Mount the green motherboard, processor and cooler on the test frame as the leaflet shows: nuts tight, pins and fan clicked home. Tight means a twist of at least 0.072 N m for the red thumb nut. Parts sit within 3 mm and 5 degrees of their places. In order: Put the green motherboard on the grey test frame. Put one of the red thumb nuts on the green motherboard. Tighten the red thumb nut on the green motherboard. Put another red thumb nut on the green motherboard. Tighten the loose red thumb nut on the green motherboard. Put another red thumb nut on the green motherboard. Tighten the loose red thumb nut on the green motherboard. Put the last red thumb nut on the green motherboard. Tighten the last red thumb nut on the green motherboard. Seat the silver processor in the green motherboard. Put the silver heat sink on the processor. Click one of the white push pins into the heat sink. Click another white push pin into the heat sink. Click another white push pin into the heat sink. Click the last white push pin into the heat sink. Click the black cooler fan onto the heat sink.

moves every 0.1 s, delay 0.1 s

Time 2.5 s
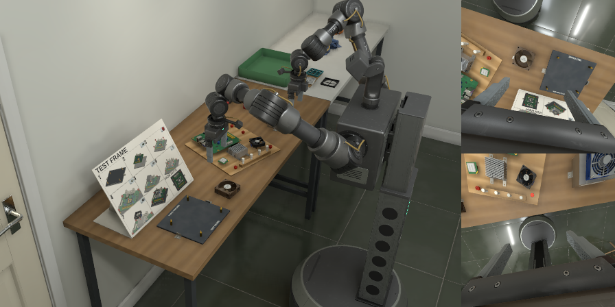C534 R570780764500600500544500590110e623686800 L486787684500600500456500410110e528710638

hold
R500498500 L500498500
R500495500e500495500 L500495500e500495500
R500489500e500489500 L500489500e500489500
R500483500e499483500 L501483500e500483500
R501479500e500479500 L501479500e500479500
R501474500e502476500 L501474500e501476500
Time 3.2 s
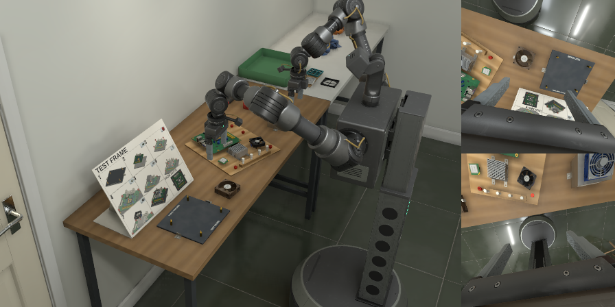C534 R570776764500600500544500590110e623683800 L486783684500600500456500410110e529706638

R501471500e503475499 L500471500e501474501
R500473500e502476500 L500473500e501475501
R500476500e500477500 L500476500e500477501
R500478500e499477500 L500477500e500477500
R500477500e500477500 L500477500e500477500
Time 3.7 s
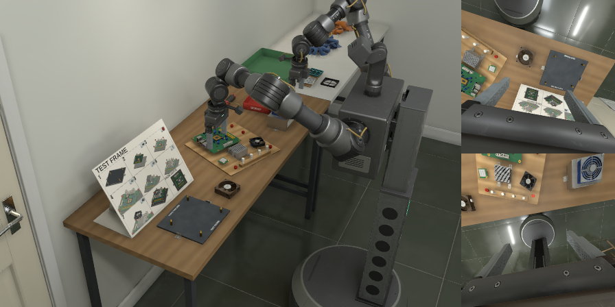C534 R570763764500600500544500590110e624671800 L486770684500600500456500410110e529694638

R500478500e500477500 L500478500e500477500
R500477500e500477500 L500477500e500477500
R500478500e499477500 L500477500e499477500
R500476500e500476500 L500476500e500476500
R501476500e500477500 L500477500e500477500
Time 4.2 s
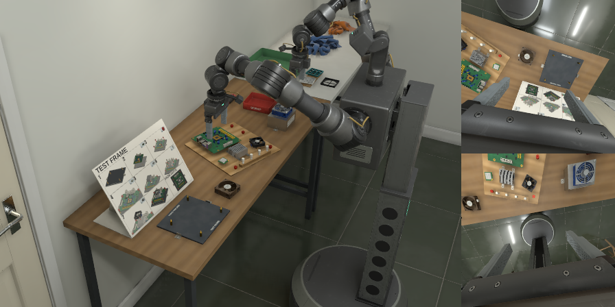C534 R570752764500600500544500590110e624660800 L486759684500600500456500410110e529683638

R500477500e500477500 L500477500e500477500
R500478500e500477500 L501477500e500477500
R500478500e500477500 L501477500e500477500
R501477500e500477500 L500477500e500477500
R501476500e500477501 L500476500e500477500
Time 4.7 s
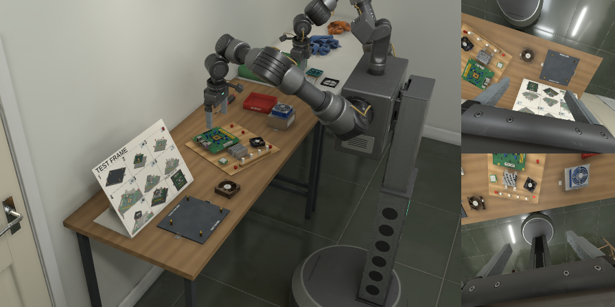C534 R570741764500600500544500590110e624649799 L486748684500600500456500410110e529672638

R500477500e500477500 L500477500e500477500
R500478500e500477500 L500478500e499478500
R500477500e500477500 L500478500e499477500
R500478500e499477501 L500478500e499478500
R500480500e498478501 L500480500e499478499
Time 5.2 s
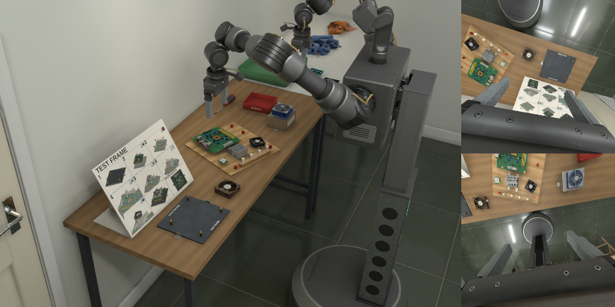C534 R570730764500600500544500590110e624638800 L486737684500600500456500410110e529661638

R500485501e497481501 L500485500e498482499
R500491500e498488500 L500491500e498489499
Le499496500
R500499500
hold
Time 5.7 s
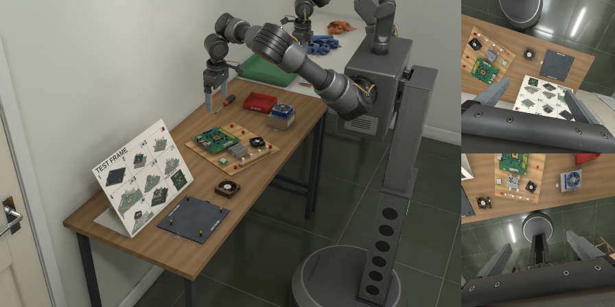C534 R570724764500600500544500590110e623630800 L486731684500600500456500410110e528654638

hold
hold
B500500495
B500500485
B500500471
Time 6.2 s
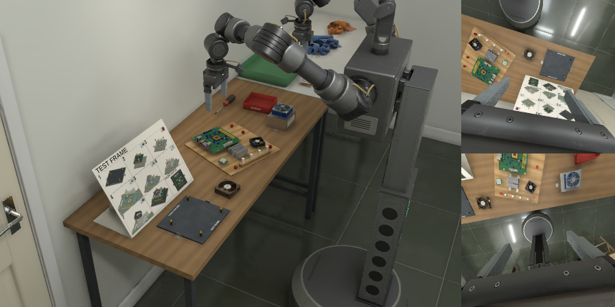C534 R571724765500600500544500590110e623630800 L486731685500600500456500410110e528654638

L501500503 B500500458
B500500447
R502500503 L501499504 B500500439
B500500431
L501499501 B500500425
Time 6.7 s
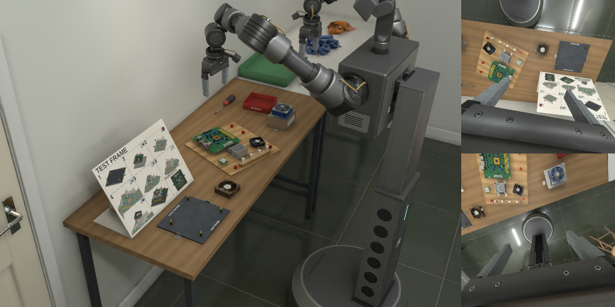C534 R585724779500600500562500579110e644630803 L485731719500600500438500421110e517654665

B500500421
B500500421
B500500423
B500500427
B500500432
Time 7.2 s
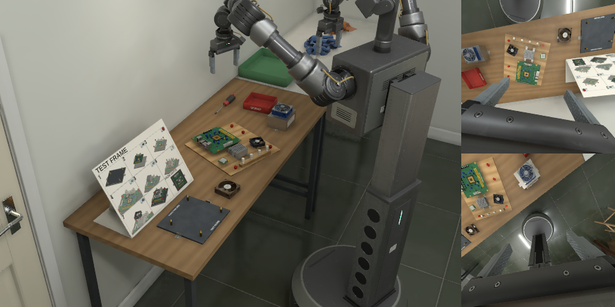C534 R609724793500600500581500558110e672630799 L497731764500600500419500442110e512654703

B500500440
B500500447
L499500498 B500500458
B500500471
B500500485
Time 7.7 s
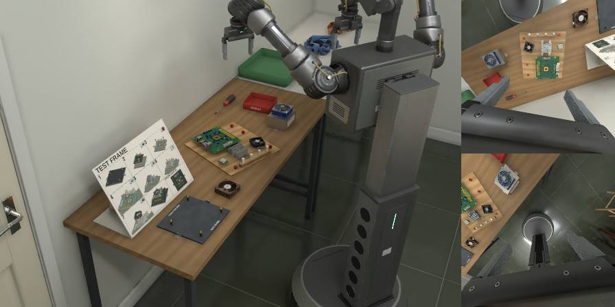C534 R625724798500600500590500544110e687630794 L509731787500600500410500456110e513654723

R498499499 L498500498 B504500496
B514500501
B529500501
R497502504 B543500500
B553500500
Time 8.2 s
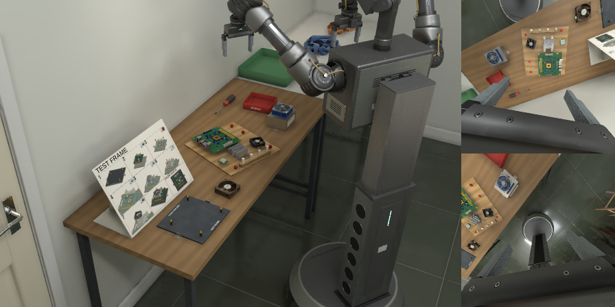C534 R623723803500600501591500542110e686630798 L507730794500600501409500458110e511654732

B558500500
L499501502 B558500499
L500499498 B550500499
B540500500
B526500500
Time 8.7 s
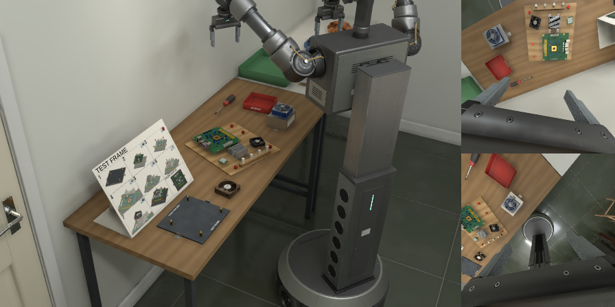C534 R610724832500600500591500542110e674630823 L494731823500600500409500458110e499654757

B511500501
B501500509
B499500523
L501498495 B500500540
L497501498 B500500554
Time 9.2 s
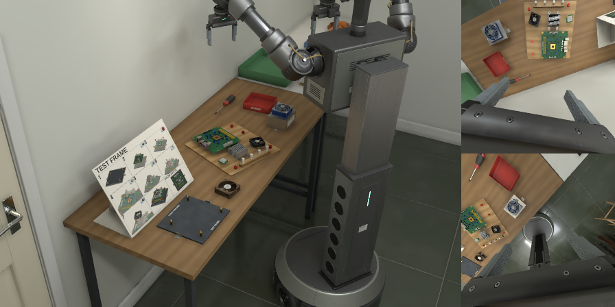C534 R606724834500600500589500546110e669630830 L490730820500600500411500454110e496654760

R495501501 L495503500 B500500564
B500500571
L500499498 B500500575
B500500574
B500500570
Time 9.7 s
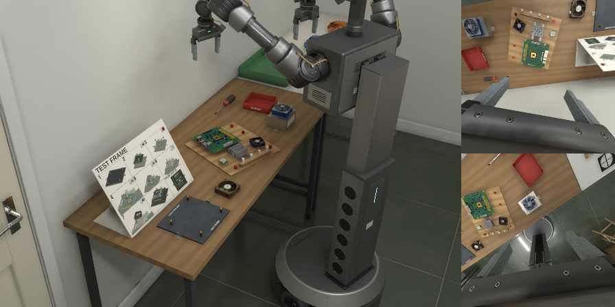C534 R580724824500600500573500568110e642630838 L472731779500600500427500432110e495654721

B500500562
B500500551
L500500503 B500500537
R501500502 B500500521
L502499503
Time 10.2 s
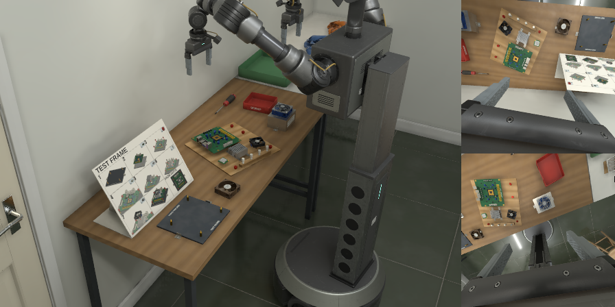C534 R567724815500600500561500579110e626630839 L468731753500600500439500421110e500654700

L502499503
R502500502
hold
hold
hold
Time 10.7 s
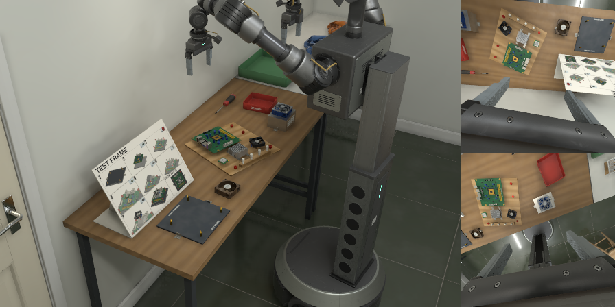C534 R567724815500600500561500579110e625630839 L468730753500600500439500421110e500654699

hold
hold
hold
hold
hold
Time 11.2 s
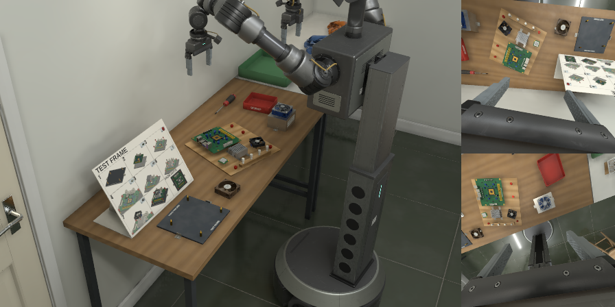C534 R567724815500600500561500579110e625630839 L468730753500600500439500421110e500654700

L501510503500506500493
L503522508500513500500
L505540515500523500500
L506553522500531500500e481528514
L508563526500537500500e477537519
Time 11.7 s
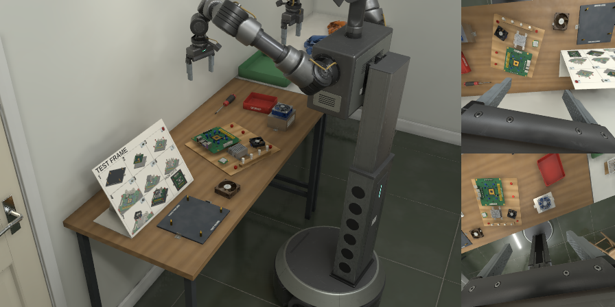C534 R567724815500600500561500579110e625630839 L469741757500600500424500435103e498657701

L508567527500540500500e476543522
L509568527501541500500e477549524
L509569528501542500500e481549527
L509569527501541500500e485551529
L509569528501541500500
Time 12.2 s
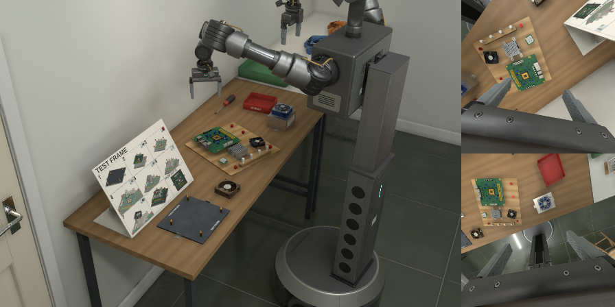C534 R567724815500600500561500579110e625630839 L474773770500600500400500497103e488678713

L510570528500542500500
L509569528500541501500e498550535
L508569526500540501500e502550536
L507567523501536500500e504551530
L505561517501527500500e507547525
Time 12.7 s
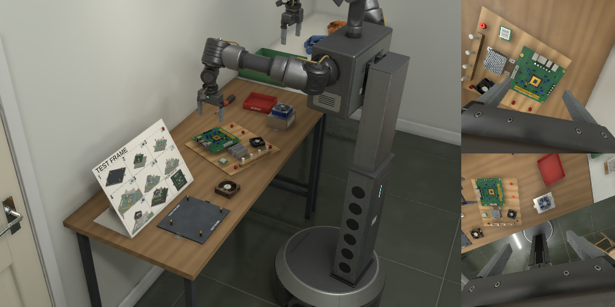C534 R567724815500600500561500579110e625630839 L478807783500600499420501560103e486702730

L503554511501516501500e506543518
L501540505501507501500
L500529501500503501500
L499514500
L500506500
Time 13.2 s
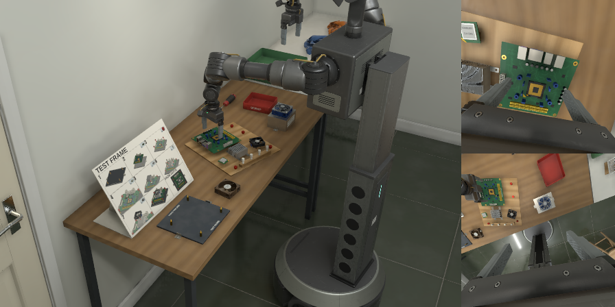C534 R567724815500600500561500579110e625630839 L480828787500600500435500576103e489720739

hold
hold
L500507499
L500514498
L500519498e502521498
L500517500
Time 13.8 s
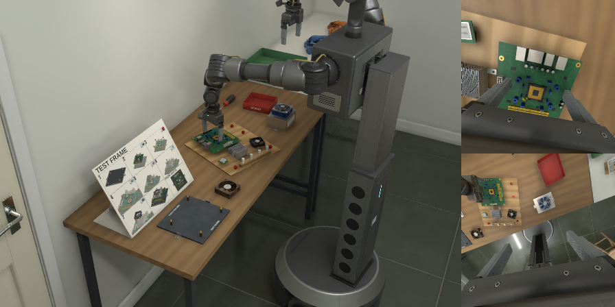C534 R567724815500600500561500579110e625630839 L480832786500600500435500576103e490725739

L500511500
L500504500501500500500
hold
L500500500500499500482
hold
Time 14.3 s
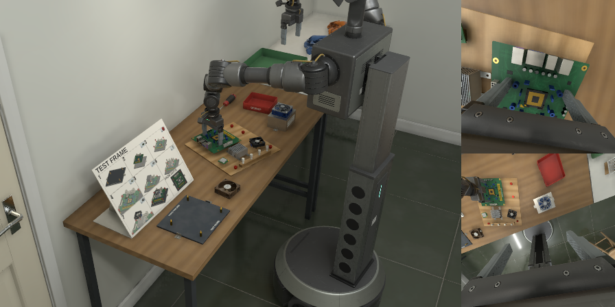C534 R567724815500600500561500579110e625630839 L479836786500600500435500576103e490728739

hold
hold
hold
hold
L500489499
L501479496500501500500
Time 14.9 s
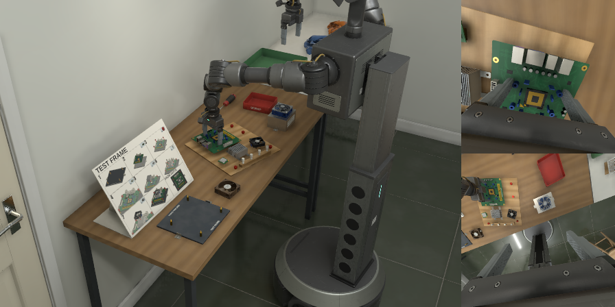C534 R567724815500600500561500579110e625630839 L480836786500600500434500575097e490728739

L501473484500505500500
L503476468500508499500
L504484448500512499500
L505493434500516499500
L505499425500518500500e487497428
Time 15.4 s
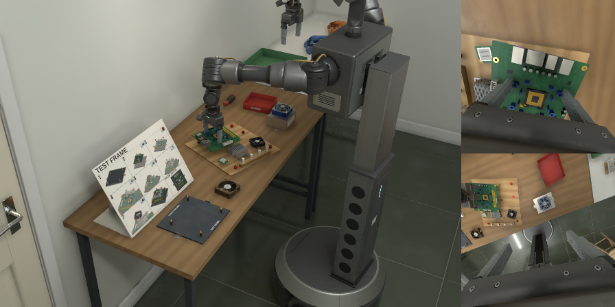C534 R567724815500600500561500579110e625630839 L480827769500600500447500585097e482719721

L505499424500518500500e492505422
L505499424500518500500
L506500425499519499500e504504424
L506498426499518500500e510502426
L505499425499518500500e515499427
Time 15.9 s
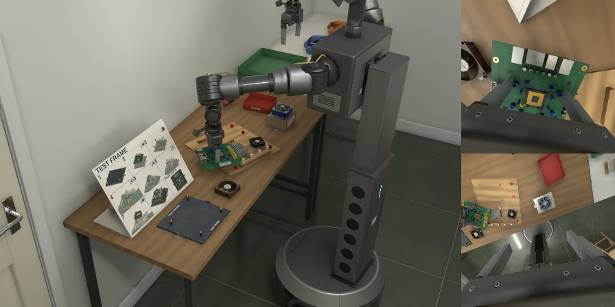C534 R567724815500600500561500579110e625630839 L482827732500600500475500597097e481720684

L501499426500518500500e521498428
L497500425500519500500e527499429
L490499425500520500500
L485500425500521500500
L479499428500521500500
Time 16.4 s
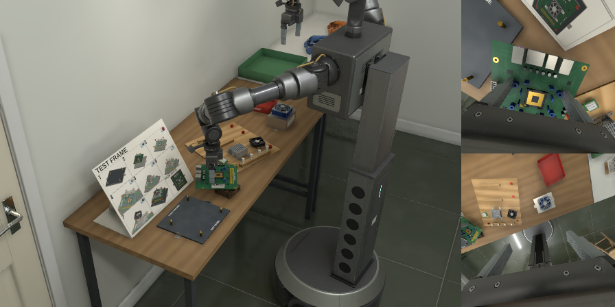C534 R567724815500600500561500579110e625630839 L479827700500600500504500600097e490720656

L474499430499521500500
L470499433499521500500
L468499435499520500500
L472500443500518501500
L477502453500515501500
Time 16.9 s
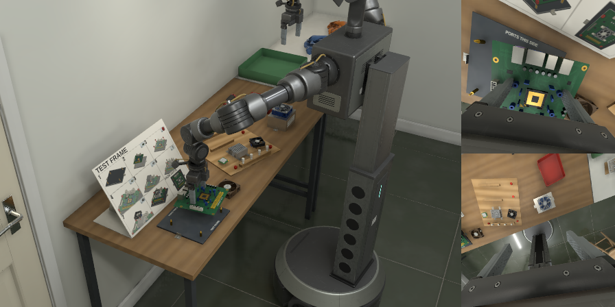C534 R567724815500600500561500579110e625630839 L465827668501600500537499593097e502718639

L486508471499510501500
L493512486499505500500
L498512497
L499507501
L500503501
